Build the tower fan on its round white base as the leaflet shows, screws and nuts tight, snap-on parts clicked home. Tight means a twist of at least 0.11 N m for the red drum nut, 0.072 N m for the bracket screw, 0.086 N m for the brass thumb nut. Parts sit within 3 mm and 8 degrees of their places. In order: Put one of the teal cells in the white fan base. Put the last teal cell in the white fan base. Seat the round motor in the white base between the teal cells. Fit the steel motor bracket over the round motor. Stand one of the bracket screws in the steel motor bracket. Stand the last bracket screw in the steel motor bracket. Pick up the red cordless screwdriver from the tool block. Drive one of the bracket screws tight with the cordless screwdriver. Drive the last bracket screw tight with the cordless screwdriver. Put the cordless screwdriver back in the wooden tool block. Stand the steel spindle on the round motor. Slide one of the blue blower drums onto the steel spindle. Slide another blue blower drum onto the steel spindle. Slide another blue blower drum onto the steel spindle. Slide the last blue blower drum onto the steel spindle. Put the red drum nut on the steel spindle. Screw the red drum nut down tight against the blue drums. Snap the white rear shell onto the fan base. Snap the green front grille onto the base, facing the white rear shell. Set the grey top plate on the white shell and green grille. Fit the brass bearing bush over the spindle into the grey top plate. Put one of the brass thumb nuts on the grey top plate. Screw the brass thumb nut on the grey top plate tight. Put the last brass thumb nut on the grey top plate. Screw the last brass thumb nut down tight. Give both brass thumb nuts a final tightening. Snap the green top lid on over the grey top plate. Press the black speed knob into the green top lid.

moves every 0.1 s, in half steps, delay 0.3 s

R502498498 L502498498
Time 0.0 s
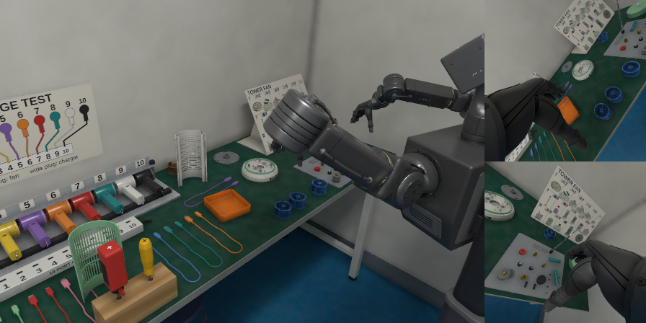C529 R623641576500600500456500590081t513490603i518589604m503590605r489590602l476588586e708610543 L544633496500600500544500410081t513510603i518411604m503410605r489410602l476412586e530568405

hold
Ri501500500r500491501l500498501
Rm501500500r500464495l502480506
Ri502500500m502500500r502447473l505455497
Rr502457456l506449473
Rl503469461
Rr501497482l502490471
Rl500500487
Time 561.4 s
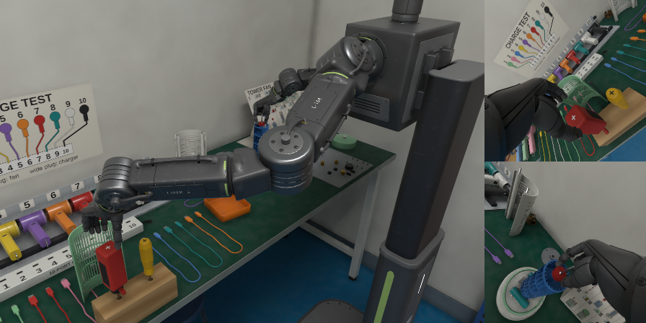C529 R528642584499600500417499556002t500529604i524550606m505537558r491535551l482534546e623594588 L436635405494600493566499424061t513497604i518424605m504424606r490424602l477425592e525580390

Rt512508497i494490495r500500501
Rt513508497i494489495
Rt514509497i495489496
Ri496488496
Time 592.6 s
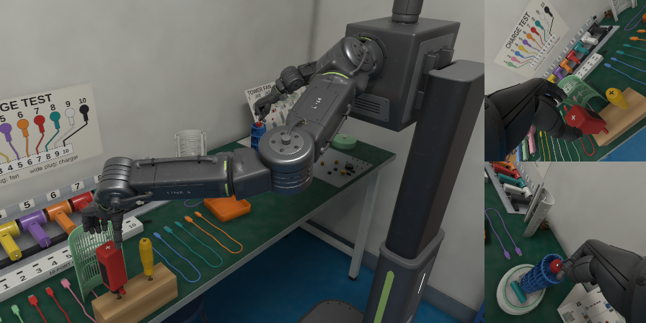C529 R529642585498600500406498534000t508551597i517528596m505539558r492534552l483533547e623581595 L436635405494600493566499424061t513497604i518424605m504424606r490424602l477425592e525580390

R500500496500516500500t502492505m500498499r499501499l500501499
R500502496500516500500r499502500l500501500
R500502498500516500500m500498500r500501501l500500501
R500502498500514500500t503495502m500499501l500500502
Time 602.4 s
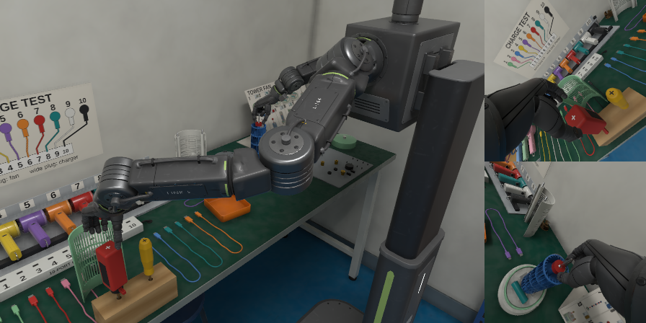C529 R528642584499600500406499535002t512535603i513561605m505537561r492534555l482533549e621576596 L436635405494600493566499424061t513497604i518424606m504424606r490424602l477425592e525580390

Rt503512494i502486495m500500497r500500498l500500498
Rt503515492i502483494r500500498l500500498
Rt500489504i499507502m500499500r500500499l500500499
Rt500492504i499501502m500500506r500500505l500500504
hold
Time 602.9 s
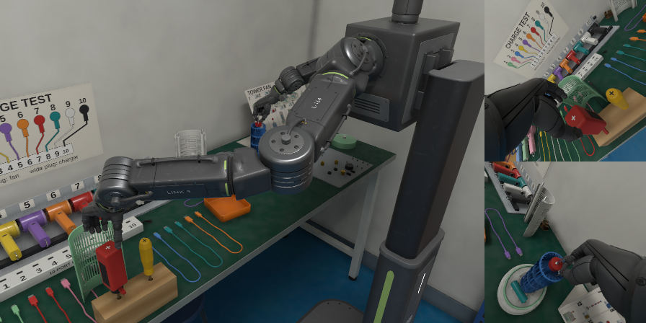C529 R528642584499600500406499535000t512544600i514552603m505537557r492534551l482533546e621576596 L436635405494600493566499424061t513497604i518424605m504424606r490424602l477425592e525580390

Ri500497501
Ri501495500
Ri501494500
Ri501493499
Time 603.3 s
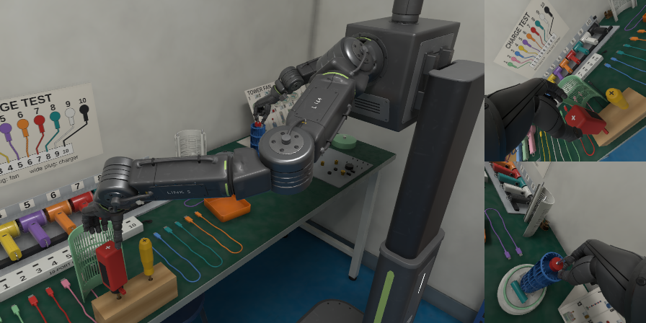C529 R528642584499600500406499535000t512537604i513554605m506537561r492533555l482533549e621576596 L436635405494600493566499424061t513497604i518424605m504424606r490424602l477425592e525580390

Ri501493499
R504498498i501493499
hold
Rt501503499i501493498
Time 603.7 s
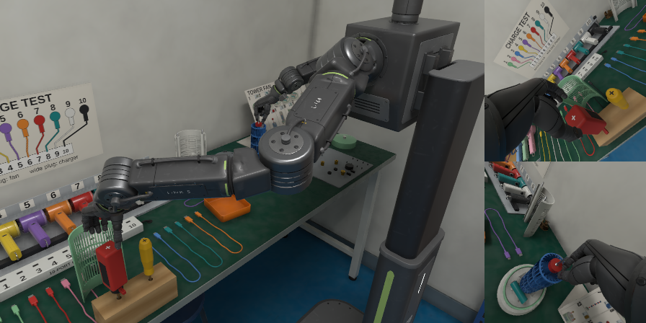C529 R528642584499600500406499535000t512537604i513550606m506537562r492534556l482533550e621576596 L436635405494600493566499424061t513497604i518424605m504424606r490424602l477425592e525580390

Rt502515494i503483493m500500498r500500498l500500499
R502500498t504526487i506474486m500500497r500500497l500500498
Rt505530481i507470480
R502500496500504500500t507531480i508467477m500500497r500500497l501500498
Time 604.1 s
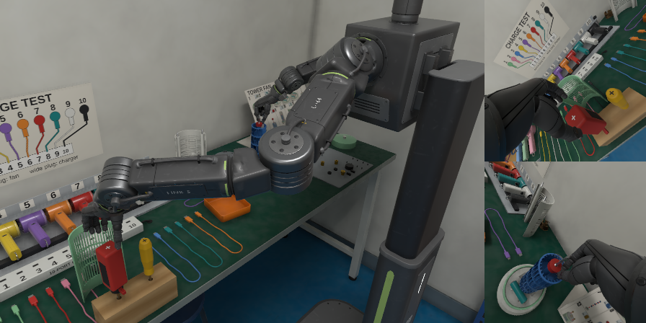C529 R528642585499600500406499535000t512537604i513546606m506537562r492534556l482533550e621576596 L436635405494600493566499424061t513497604i518424605m504424606r490424602l477425592e525580390

R503502494500508500500t510527481i507471479l501501498
R502502496500512500500t509522485i503485489m500500498r500500498
R502500496500514500500i503488491m500500498r499500498l500500498
R502500498502514500500t509519488m500500498r499500498l500500498
